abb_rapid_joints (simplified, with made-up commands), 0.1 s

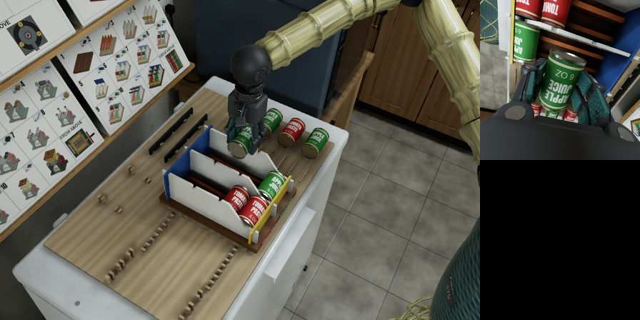R joints 137 56 47 112 -68 -80 -23, 670 -331 1034, 1 -1 -100, 92 -39 1, 53. Torso joints 577. Camera 600 485 1884, 6 -66 -75, -99 -14 4
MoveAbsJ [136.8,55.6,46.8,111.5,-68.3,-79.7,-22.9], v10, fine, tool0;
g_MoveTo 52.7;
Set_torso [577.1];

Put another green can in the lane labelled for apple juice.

MoveAbsJ [136.8,54.4,47.0,113.4,-67.5,-78.4,-20.5], v200, fine, tool0;
g_MoveTo 43.2;
